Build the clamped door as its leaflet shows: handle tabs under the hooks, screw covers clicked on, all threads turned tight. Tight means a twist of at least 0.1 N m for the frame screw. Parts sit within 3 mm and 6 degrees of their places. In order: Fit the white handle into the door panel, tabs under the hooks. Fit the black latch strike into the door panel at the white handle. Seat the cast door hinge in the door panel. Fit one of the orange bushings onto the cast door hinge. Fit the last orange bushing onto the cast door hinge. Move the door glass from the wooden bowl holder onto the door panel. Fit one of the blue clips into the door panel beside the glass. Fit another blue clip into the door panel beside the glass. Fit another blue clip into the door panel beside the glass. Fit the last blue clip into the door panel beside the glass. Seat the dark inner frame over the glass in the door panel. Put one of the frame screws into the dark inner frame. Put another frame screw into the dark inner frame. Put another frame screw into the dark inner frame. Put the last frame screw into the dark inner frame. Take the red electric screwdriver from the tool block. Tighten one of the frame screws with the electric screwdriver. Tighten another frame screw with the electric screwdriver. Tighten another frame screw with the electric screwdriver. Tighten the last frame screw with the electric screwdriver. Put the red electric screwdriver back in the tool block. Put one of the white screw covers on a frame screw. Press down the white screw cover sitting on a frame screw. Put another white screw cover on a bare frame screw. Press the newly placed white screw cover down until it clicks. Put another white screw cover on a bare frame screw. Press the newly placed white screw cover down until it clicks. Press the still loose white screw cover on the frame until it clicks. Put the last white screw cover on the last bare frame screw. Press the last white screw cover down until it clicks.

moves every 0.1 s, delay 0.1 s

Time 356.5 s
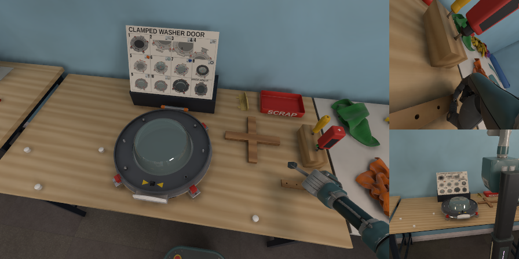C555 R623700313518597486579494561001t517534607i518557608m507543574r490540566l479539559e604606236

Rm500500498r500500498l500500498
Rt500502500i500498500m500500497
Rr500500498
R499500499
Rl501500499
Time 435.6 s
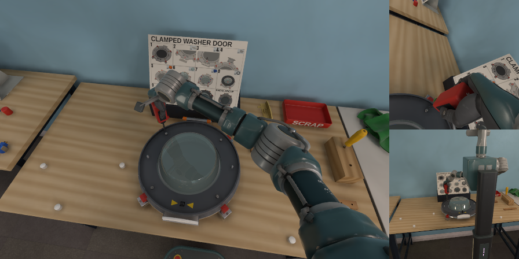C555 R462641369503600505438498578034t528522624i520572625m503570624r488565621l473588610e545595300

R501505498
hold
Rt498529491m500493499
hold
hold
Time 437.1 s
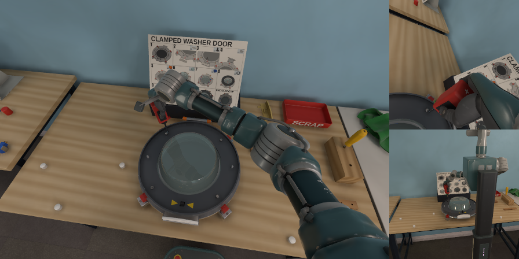C555 R463642368504600504438499578033t529523624i520572626m502570625r488565621l473588610e545595300

hold
hold
hold
hold
hold
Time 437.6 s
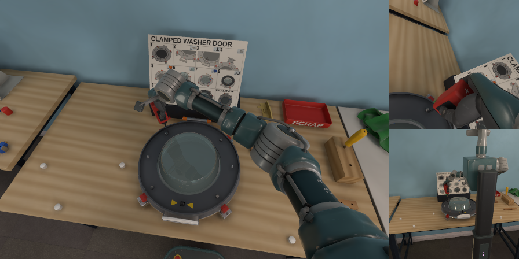C555 R463642368504600503438500578033t529523624i520573626m502570625r488565621l473588610e545595300

Rt495527492i501479494m501493498
hold
hold
hold
hold
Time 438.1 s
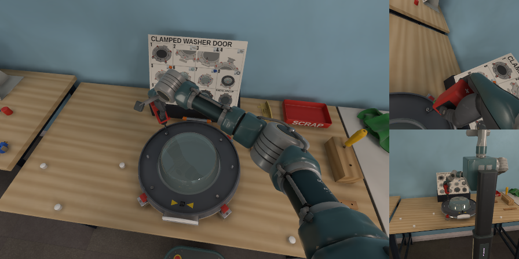C555 R463642368504600503438500578034t529522624i521573626m503570625r488565621l473588610e544595300

hold
hold
hold
hold
hold
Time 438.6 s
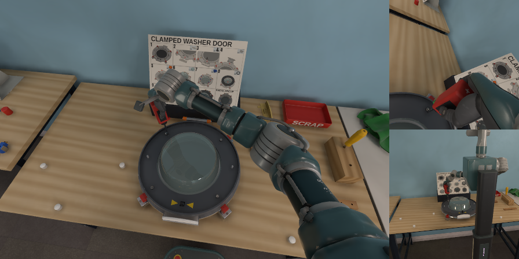C555 R463642368504600503438501578034t529522624i521572626m503570625r488565621l473588610e544595301

hold
hold
hold
hold
hold
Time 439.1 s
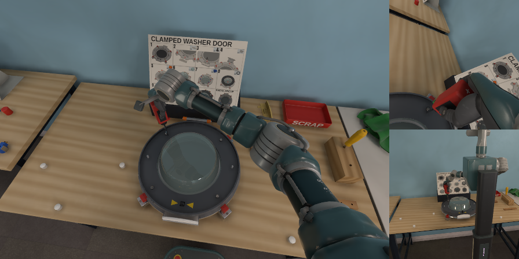C555 R463642368504600502438501578034t529522624i521572626m503570625r488565621l473588610e544595301

hold
hold
hold
Rt494527492m500492498
hold
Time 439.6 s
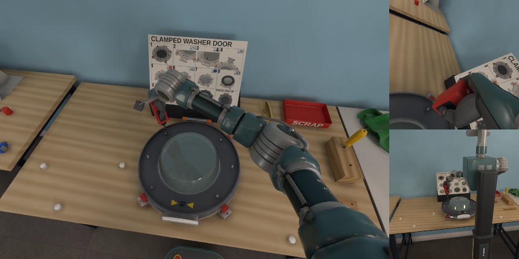C555 R463642368504600502438501578034t529522624i522572626m503570625r488565621l473588610e544595301

hold
R501502500
R501498500
R501491500
R500485499
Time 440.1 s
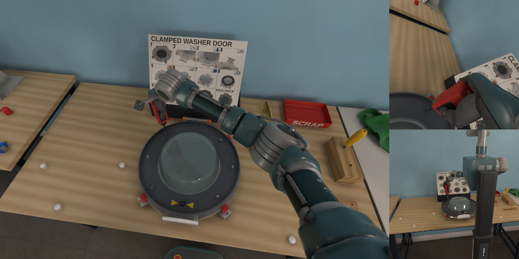C555 R463641368504600502438501578034t527522624i522572626m502571626r488565621l473588610e545594300

R498482499
R498485498
R499491498501500500500
hold
Rt498528492i499480494m501491497
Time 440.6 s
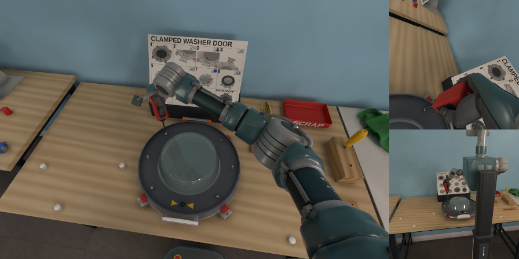C555 R463635368504600504438500578035t527522624i522572626m502571626r488565621l473588610e546593301

hold
hold
R499500499
R500502499
R500503498
